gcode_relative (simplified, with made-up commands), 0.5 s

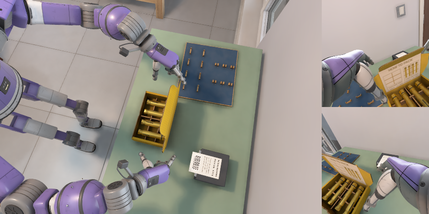R 655 -158 151, -14 59 -79, 99 9 -10, 72, tips 15 -12 123, 16 106 124, 6 43 75, -10 40 66. L 654 111 219, 21 -33 -92, -96 13 -26, 70, tips 15 11 123, 15 -105 124, 6 -43 75, -10 -40 66. Base. Camera 698 -223 912, -8 31 -95, 99 17 -3

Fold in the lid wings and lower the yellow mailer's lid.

T2 G91 G1 X19.1 Y35.0 Z-42.1 A-11.0 B15.6 C-6.8 S71.5
